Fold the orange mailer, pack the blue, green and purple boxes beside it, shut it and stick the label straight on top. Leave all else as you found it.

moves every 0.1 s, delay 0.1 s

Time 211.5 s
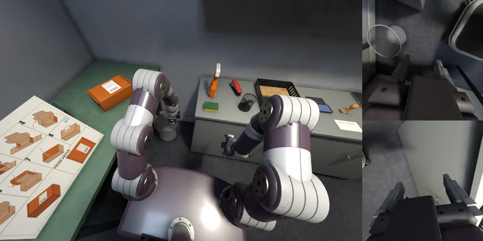C555 R571671330510585551518448584094e564551294 L489671366500600500497500400060e478556327 E512554

R500520500e500521500 L500520499e500521500
R500520500e500521500 L500520500e500521500
R500521499e500522500 L500521500e500522501
R500520499e500521500 L500520499e500521500
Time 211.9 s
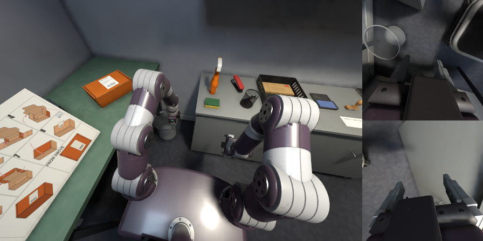C555 R572671330510586551518448584094e564553294 L489671366500600500498500400060e478557327 E512554

R499520500e500521500 L500520499e500521500
R499519500e500520500 L500519499e500521500
R500518499e500519499 L499518500e500520500
R500515499e500516497 L500515500e499518498
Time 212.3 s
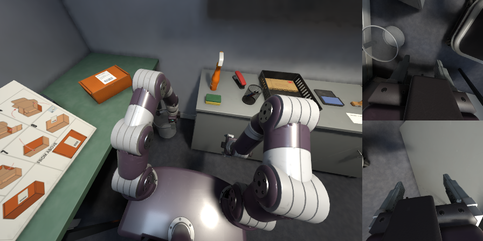C555 R571671330510585551518448584094e564552293 L489671366500600500498500400060e478557327 E512554

R500512499e499513496 L500512499e499515498
R500508499e499510497 L500508499e500510499
R500505499e500506500 L500504500e500506500
hold
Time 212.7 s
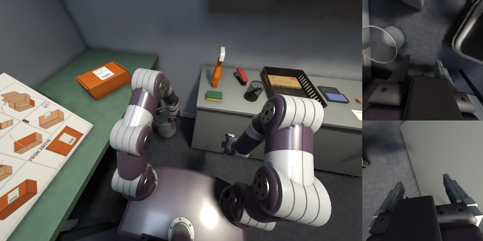C555 R572669330510585551518448584094e564551292 L489670366500600500498500400060e478556326 E512554

hold
hold
L499501499
R500504500e500505500 L499504499e500505501
R500510500e500511500 L500510499e500511500
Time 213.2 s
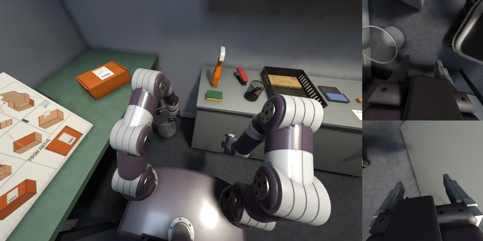C555 R571669330510585551518448584094e564552292 L489670366500600500497500400060e478556326 E512554

R500517499e500517500 L500516499e500518500
R500522499e500523502 L500522499e501522501
R499525499e501526505 L500525500e501524503
R499523500e501524504 L500524500e501523503
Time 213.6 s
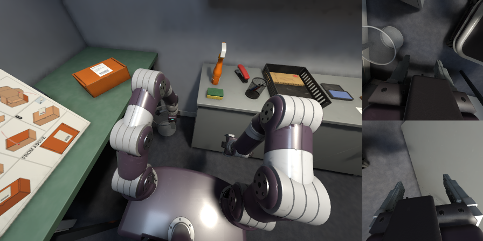C555 R572670330510585551518448584094e564553293 L489671366500600500498500400060e478558327 E512554

R500521500e501522502 L500521499e500521501
R500519500e500520500 L500518499e500520500
R500519499e500521500 L500519499e500521500
R500518499e500520499 L499519500e500521500
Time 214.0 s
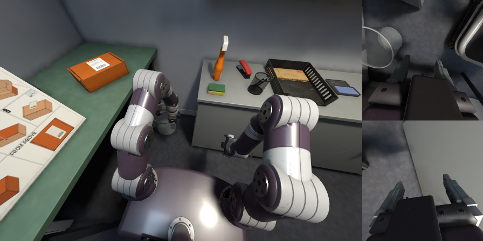C555 R571671330510586551518448584094e564554294 L489671366500600500498500400060e478558327 E512554

R500520499e500521500 L499520500e500521500
R500520500e500521500 L500520500e500521501
R500521500e500522501 L500521499e501521501
R500518500e500519500 L500518499e500520500
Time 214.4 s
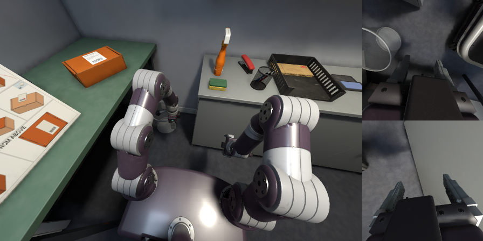C555 R571671330510585551518448584094e564554294 L489672366500600500498500400060e478558327 E512554

R500518499e500519500 L500518499e500519500
R500518499e500519500 L500518500e500519500
R500518500e500519500 L500518500e500520500
R500518500e500519499 L500518500e500520499
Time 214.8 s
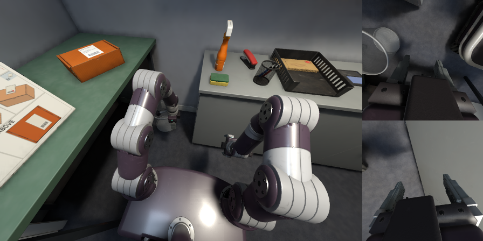C555 R572671330510585551518448584094e564554294 L489672366500600500498500400060e478558327 E512554

R499515500e499516496 L500515499e499518498
R499510499e499511495 L500510499e499513498
hold
hold
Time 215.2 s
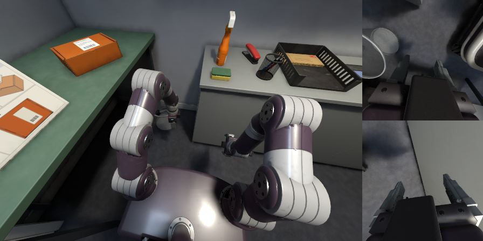C555 R571669330510585551518448584094e564551292 L489670366500600500498500400060e478556326 E512554

hold
hold
hold
L490505511502499500490
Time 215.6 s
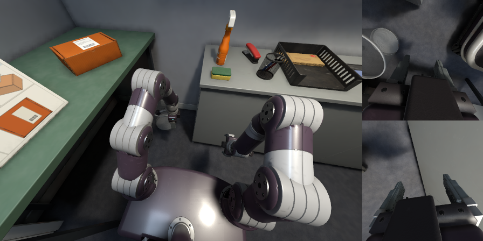C555 R571669330510585551518448584094e564551292 L489670366500600500498500400060e478556326 E512554

L480510522503499500500
L471515531504499500500
L468517535504499500500
L466518538505498501500
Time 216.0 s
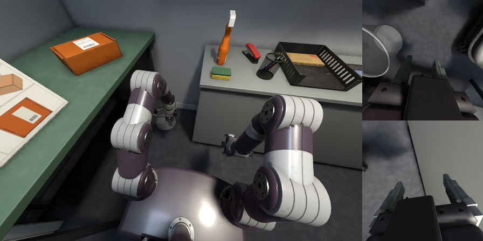C555 R571669330510585551518448584094e564551292 L481675376501600504499504400050e472563333 E512554

L465519539505498501500
L467520539505498501500
L469523539505499500500
L477528539505499500500
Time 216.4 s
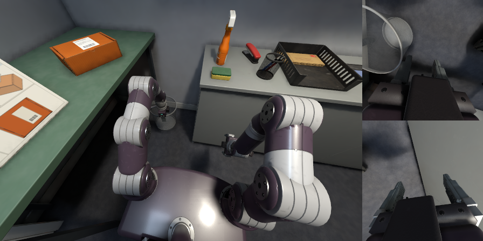C555 R571669330510585551518448584094e564551292 L468683391500600509502509400050e464575341 E512554

L484532537506498501500
L492529530506498501500
L497522521505498500500
L499512511504499500500
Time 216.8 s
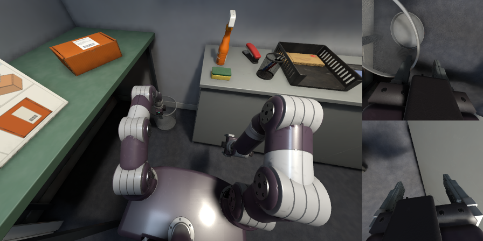C555 R571669330510585551518448584094e564551292 L462695405500599515504515401050e462591347 E512554

hold
L500499501
hold
hold
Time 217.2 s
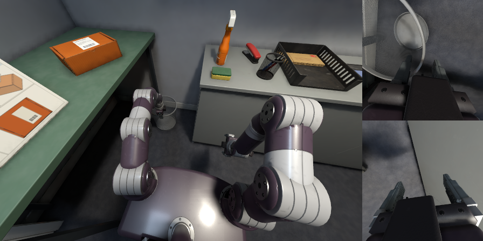C555 R571669330510585551518448584094e564551292 L462698407500598517504517402050e462592347 E512554

hold
L500499500
L500499501
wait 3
L501514501
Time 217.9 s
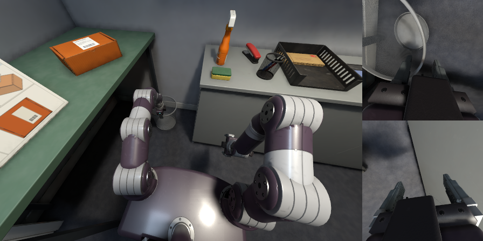C555 R571669330510585551518448584094e564551292 L462698407500598517504517402050e462592347 E512554

L502530502500500500490
L502539503
L501536505
L500530505
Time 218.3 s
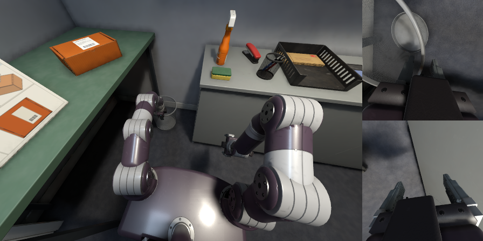C555 R571669330510585551518448584094e564551292 L462708408500599517504517402040e462602348 E512554

L500523504501500500485
L500515503
L500509502
hold
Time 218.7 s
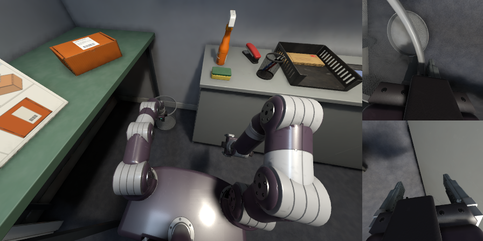C555 R571669330510585551518448584094e564551292 L462719410500599517504517402025e462615349 E512554

hold
hold
L500499499500500500475
hold
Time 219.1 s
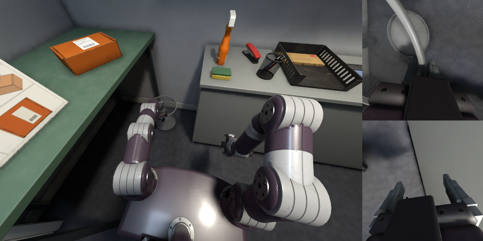C555 R571669330510585551518448584094e564551292 L462719410500598517504517402025e462615349 E512554

hold
hold
hold
hold
hold
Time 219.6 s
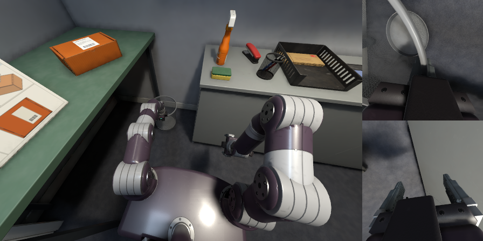C555 R571669330510585551518448584094e564551292 L462719410500599516504516401010e462616349 E512554

hold
L500492501
L500485500
L500475499
L500471497
L500478497
